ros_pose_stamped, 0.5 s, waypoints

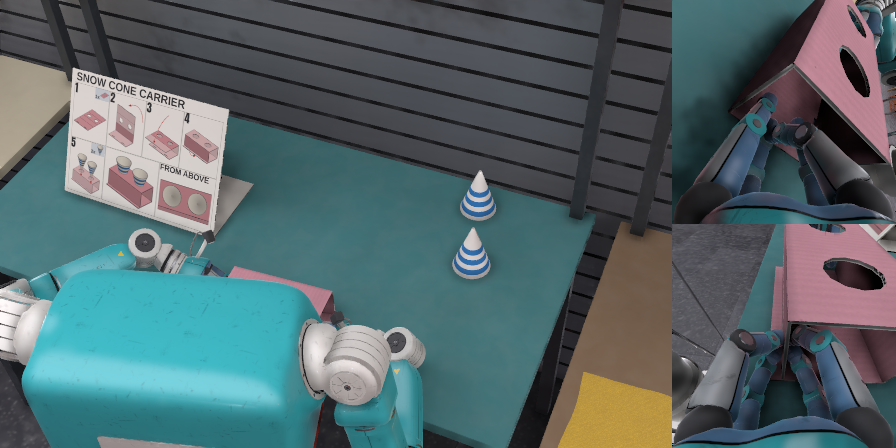R 290 -132 34, 22 92 -31, 69 -37 -62, 0, tips 0 -7 122, 8 0 123, 0 7 122, -8 0 122. L 393 43 30, -17 -89 -42, -9 -41 91, 0, tips 0 -15 113, 18 0 131, 0 -17 129, -18 0 131. Base. Camera -785 -452 1536, 67 15 -72, 15 -99 -7
right_pose: {position: {x: 0.2903, y: -0.1324, z: 0.0342}, orientation: {x: -0.771, y: -0.247, z: -0.305, w: 0.502}}
right_gripper: {position: 0.0002}
right_thumb: {thumb_x: 0.0000, thumb_y: -0.0067, thumb_z: 0.1220}
right_index: {index_x: 0.0076, index_y: 0.0000, index_z: 0.1226}
right_middle: {middle_x: 0.0000, middle_y: 0.0069, middle_z: 0.1222}
right_ring: {ring_x: -0.0079, ring_y: 0.0000, ring_z: 0.1225}
left_pose: {position: {x: 0.3933, y: 0.0427, z: 0.0299}, orientation: {x: 0.840, y: -0.083, z: -0.050, w: 0.535}}
left_gripper: {position: 0.0000}
left_thumb: {thumb_x: 0.0000, thumb_y: -0.0149, thumb_z: 0.1125}
left_index: {index_x: 0.0178, index_y: 0.0000, index_z: 0.1309}
left_middle: {middle_x: 0.0000, middle_y: -0.0168, middle_z: 0.1287}
left_ring: {ring_x: -0.0180, ring_y: 0.0000, ring_z: 0.1308}
base: {forward: 0.0000, left: 0.0000, turn_left: 0.000}

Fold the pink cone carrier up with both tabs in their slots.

right_pose: {position: {x: 0.2948, y: -0.1341, z: 0.0314}, orientation: {x: -0.771, y: -0.247, z: -0.305, w: 0.502}}
right_gripper: {position: 0.0000}
right_thumb: {thumb_x: 0.0000, thumb_y: 0.0134, thumb_z: 0.1077}
right_index: {index_x: -0.0247, index_y: 0.0000, index_z: 0.0943}
right_middle: {middle_x: 0.0010, middle_y: -0.0232, middle_z: 0.0962}
right_ring: {ring_x: 0.0251, ring_y: 0.0000, ring_z: 0.0914}
left_pose: {position: {x: 0.3939, y: 0.0437, z: 0.0264}, orientation: {x: 0.841, y: -0.082, z: -0.050, w: 0.533}}
left_thumb: {thumb_x: 0.0000, thumb_y: -0.0172, thumb_z: 0.1089}
left_index: {index_x: 0.0185, index_y: 0.0000, index_z: 0.1305}
left_middle: {middle_x: 0.0000, middle_y: -0.0081, middle_z: 0.1257}
left_ring: {ring_x: -0.0181, ring_y: 0.0000, ring_z: 0.1305}
